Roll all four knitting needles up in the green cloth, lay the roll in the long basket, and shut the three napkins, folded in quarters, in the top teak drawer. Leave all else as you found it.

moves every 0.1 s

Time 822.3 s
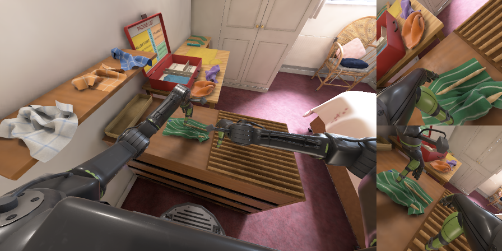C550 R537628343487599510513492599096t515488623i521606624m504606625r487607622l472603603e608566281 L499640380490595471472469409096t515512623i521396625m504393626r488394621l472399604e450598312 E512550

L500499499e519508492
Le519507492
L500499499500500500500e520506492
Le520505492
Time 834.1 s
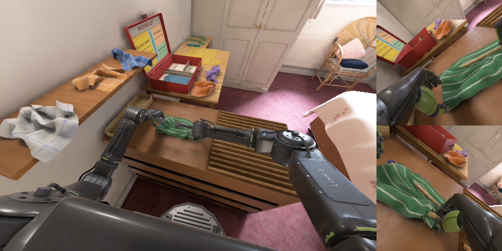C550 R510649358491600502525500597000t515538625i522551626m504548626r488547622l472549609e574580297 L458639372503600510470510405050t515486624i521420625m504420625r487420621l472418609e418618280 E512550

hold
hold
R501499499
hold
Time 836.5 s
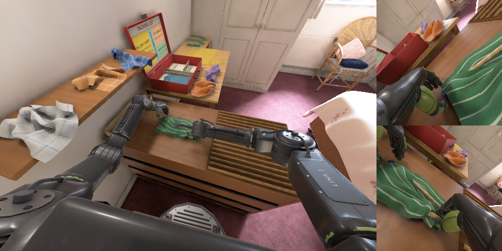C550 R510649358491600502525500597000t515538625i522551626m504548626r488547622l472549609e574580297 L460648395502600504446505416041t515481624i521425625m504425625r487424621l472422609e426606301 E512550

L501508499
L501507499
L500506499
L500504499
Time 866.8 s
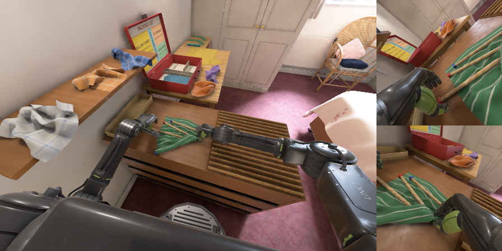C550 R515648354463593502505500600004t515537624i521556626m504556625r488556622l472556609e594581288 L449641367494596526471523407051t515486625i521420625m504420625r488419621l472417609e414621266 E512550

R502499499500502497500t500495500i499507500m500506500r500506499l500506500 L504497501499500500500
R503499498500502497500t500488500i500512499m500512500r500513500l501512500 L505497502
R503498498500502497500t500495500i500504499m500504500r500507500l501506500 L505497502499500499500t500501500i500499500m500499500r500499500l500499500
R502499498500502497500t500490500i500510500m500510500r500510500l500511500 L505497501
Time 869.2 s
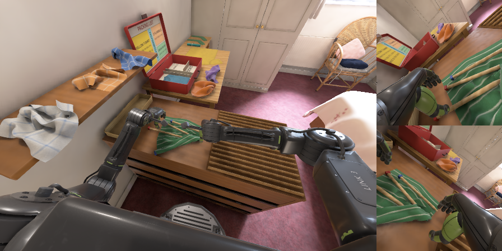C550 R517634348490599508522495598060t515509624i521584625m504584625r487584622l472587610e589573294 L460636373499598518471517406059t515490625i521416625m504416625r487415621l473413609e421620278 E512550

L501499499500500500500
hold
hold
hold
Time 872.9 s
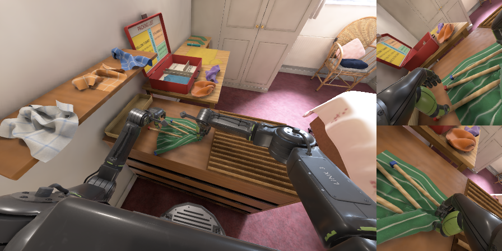C550 R515650358488597479529524592013t515532625i521559626m504561625r487560622l473564609e572577298 L460637373499598518471517406059t515490625i521416625m504416625r487415621l473413609e422620278 E512550

Rt500505500i500493499m500495500r500494500l500496500
Rt500505500i500494500m500495500r500494500l500496500
Rt500505500m500495500r500494500l500496500
Rt500505500i500494499m500495500r500494500l500496500
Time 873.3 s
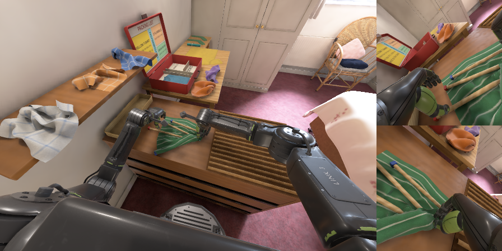C550 R515650358487597479529524592002t515537625i521552626m504556625r487554622l473560609e572577298 L460637373499598518471517406059t515490625i521416625m504416625r487415621l473413609e422620278 E512550

Rt500506500m500495500r500494499l500496500
Rt500507500m500495500l500496500
Rt500507499i500497499m500495500l500495500
Rt501505498m500499500l500493500
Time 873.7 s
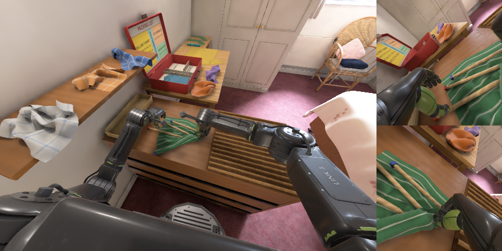C550 R515650358487597479529524592000t514541626i521550626m504549626r487547621l472554609e572577298 L460637373499598518471517406059t515490625i521416625m504416625r487415621l473413609e422620278 E512550

Rt501510497i499494498m500498499
Rt502514495i499492497m501497498
Rt502515495i499491497
hold
hold
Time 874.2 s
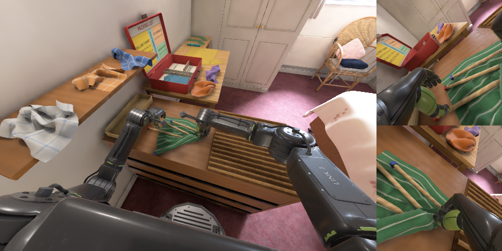C550 R515650358487597479529524592000t514543625i522549625m504549625r487547621l472548609e572577298 L460637373499598518471517406059t515490625i521416625m504416625r487415621l473413609e422620278 E512550

hold
R501498499
R500495496501500500500
R500491493502500499500
R500487491503500499500
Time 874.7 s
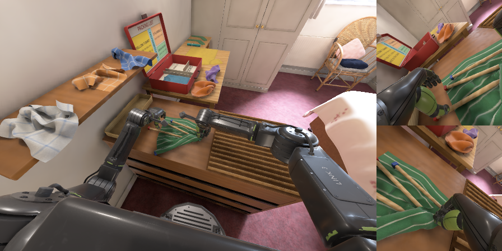C550 R514648357488597481529522593000t514543625i522549625m504548625r487547621l472548609e573576298 L460637373499598518471517406059t515490625i521416625m504416625r487415621l473413609e422620278 E512550

R499485490504500499500
R499485490504500499500
R499486490504500499500
R500488492503500499500
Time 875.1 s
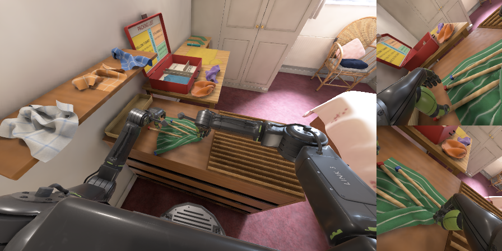C550 R514642353490599487530516594000t514542625i522549625m504549625r487547621l472548609e577574298 L460637373499598518471517406059t515490625i521416625m504416625r487415621l473413609e422620278 E512550

R500491493502500499500
R500494496
R500497498
Rt501501499i499502500m500502500r500504500l500504500
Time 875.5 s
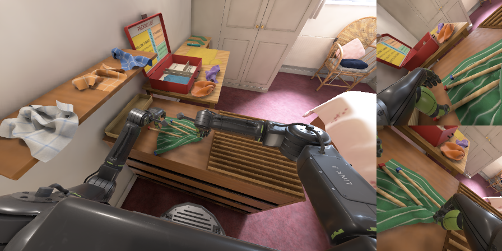C550 R514640352491599488530514594000t514542625i522549625m504549625r487547621l472549609e578573298 L460637373499598518471517406059t515490625i521416625m504416625r487415621l473413609e422620278 E512550

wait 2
Rt501505499i499500500
Rm500499500l500501500
Ri501500500
R500499500501500500500t501504499i501500500
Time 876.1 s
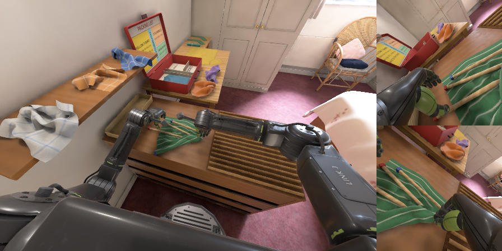C550 R514640352491599488530514594000t513541625i520550625m504550626r487551621l472553609e578573298 L460637373499598518471517406059t515490625i521416625m504416625r487415621l473413609e422620278 E512550

R499500505504498500500t501503499 L500498498
R499501512507495500500i500501500e499498501 Li500501500
R498502518509493500500 L500498497500499499500i499500500
R497502522511492500500 L500498496499499499500i500501500r500501500l500501500
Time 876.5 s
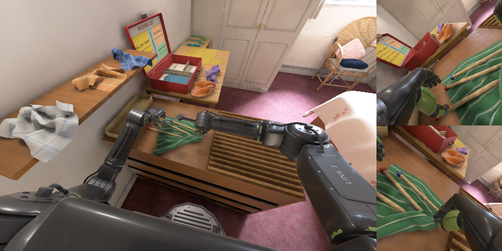C550 R513641358491600496524506597000t513540625i521549625m504550626r487551621l472553609e577573298 L460636372499598518471517406059t515490625i521416625m504416625r487415621l473413609e421620278 E512550

R496503523512492500500 L500498496m500501500
R497504524512492500500t501503499m500500499 L500498497500499499500t500501500m501500500
R497504523510493500500 L501498496499498499500t500496500i500503500m500501500
R498504521508494500500 L501498496t500501500i500501500
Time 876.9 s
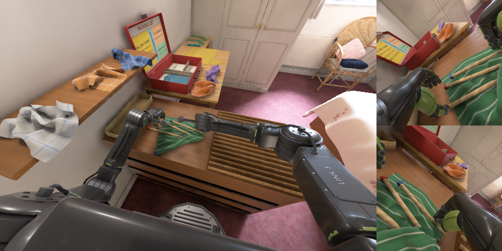C550 R511643369491599511512490599000t513540625i521549625m504550625r487551621l472553609e575576298 L460636371500599517473516405058t515490625i521418625m504416625r487416621l473414609e422620277 E512550

R498505519506496500500t501504499i500501500 L500497496499499499500t500496500i500502500m500502500
R498506517504497499500e487501503 L499498495499499499500t500500499i500499500m500501500r500501500l500501500
R498506515503497499500 L500498495500498499500
R498506514502497499500 L500498495500498499500t500501500
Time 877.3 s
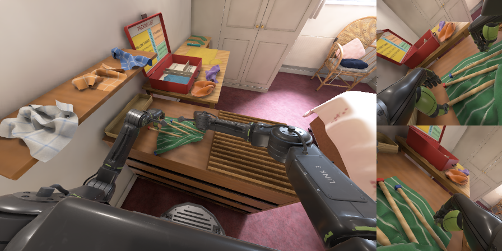C550 R510647376491598517506484599000t513540625i521549625m504550625r487551621l472553609e571577298 L460636367501599516476516404055t515488624i521418625m504418625r488417621l473415609e422622274 E512550

R499508510 L500498495499499499500
R500508507501499500500 L500498495499499499500
R500508504 L500498495499498499500
R501509501 L500498494499498499500t500499500i500501500r500501500
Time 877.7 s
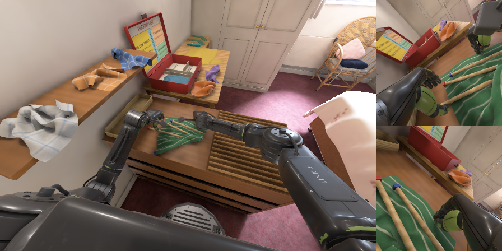C550 R510650379492598517504483599000t513540625i521549625m504550625r487551621l472553609e567580298 L460636366502599515478515404056t515489624i521418625m504418625r488417621l473415609e423622273 E512550

R501508499 L500497495499499499500m500501500
R501505499 L500497495499499499500l500501500
R501502501501500500500t502508498i500497499m500497500r500496500l500496500 L500498495499498499500
R502503503t502513496i500494498m500496499 L500499495499498499500
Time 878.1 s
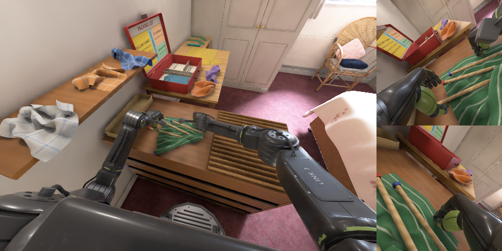C550 R510653380491598518504482598000t513541625i521548625m504550625r487550621l472552609e565581298 L459635364504599513481514403054t515488624i521419625m504418625r488418621l473416609e423622272 E512550

R503502505501499500500t502515495i499493497 L500498496499499499500
R505502506502498501500m500496498 L500498496499499499500r500501500
R507502508503498501500t503514496i498492497 L500498495499499499500m500501500
R508502509504498501500 L501498495499499499500l500501500
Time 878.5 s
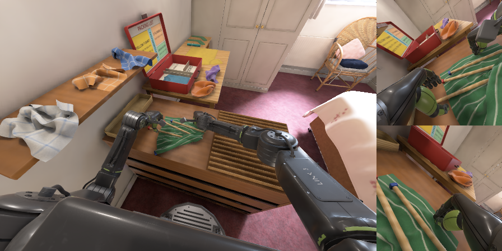C550 R511653383490597520501480598000t514543624i521550626m504550625r487547621l472549609e565582298 L459635362505599512483513402054t515488624i521419625m504419625r488418621l473416609e423623271 E512550

R508502511504497501500 L501498495499498499500t500499500i500501500
R509502512504497501500 L500498496
R509502513504497501500 L500499496499499499500
R509502513504497501500 L500498496499499499500r500501500
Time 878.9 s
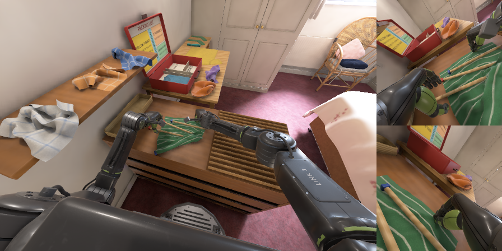C550 R513653388488596525498475597000t514543625i521550625m504550625r487547621l472549609e564583298 L459635361506599511485512402053t515487624i521419625m504419625r488419621l473417609e423623270 E512550

R509502512504498501500 L500498497t500499500i500501500m500501500
R509502512504498501500 L500498497500499499500
R508501511504498501500 L500499497499499499500t500495500i500503500m500502500
R507501509504498501500e491508497 L501499497t500499500i500501500m500501500r500501500l500501500
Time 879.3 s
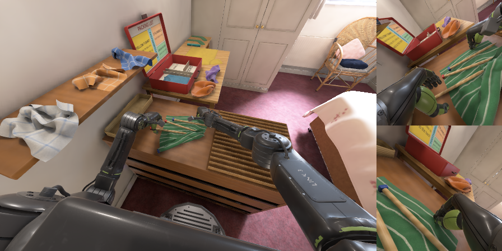C550 R516653394484594530494469595000t513543625i521550625m504550625r487547621l472549609e561584297 L459635359508599510487511401050t515485624i521421625m504420625r488419621l473417609e423623270 E512550

R506501507503498501500e491507497 L501498498500499500500
R505501505502499500500e492504499 L501498497
R504501503e494502500
R503501500501500500500e497501500 L500499499
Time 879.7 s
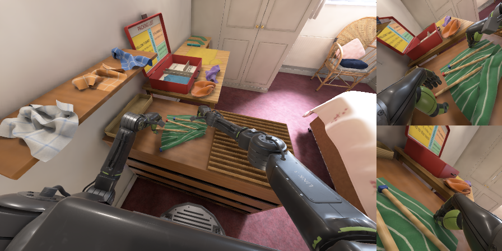C550 R517653397483593532492466594000t513544625i521550625m504550625r487547621l472549609e559586297 L459635358508599510488511401049t515485624i521421625m504421625r488420622l473418609e423624269 E512550

Re498501499
R502501499
hold
hold
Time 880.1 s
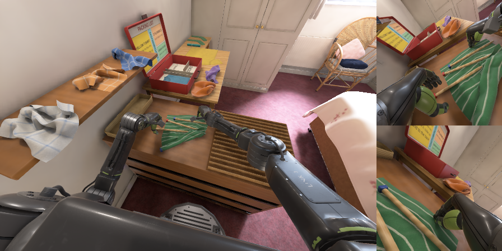C550 R517653399483593533493466594000t513544625i521550625m504550625r487547621l472549609e558585298 L459634360508599510487511401049t515485624i521421625m504421625r488420622l473418609e422623271 E512550

hold
hold
L502499499
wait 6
L501499499
L506499497500498499500
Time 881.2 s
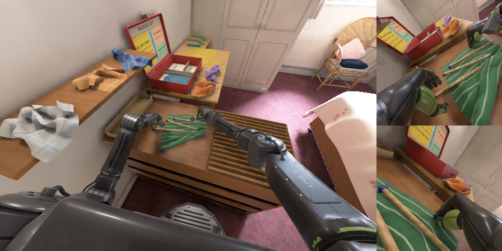C550 R517653399483593533493466594000t513544625i521550625m504550625r487547621l472549609e558585298 L459634360508599510487511401049t515485624i521421625m504421625r488420622l473418609e422623271 E512550

L511500495499496498500
L515501494499495498500
L518501493499494498500
L520502492499493498500
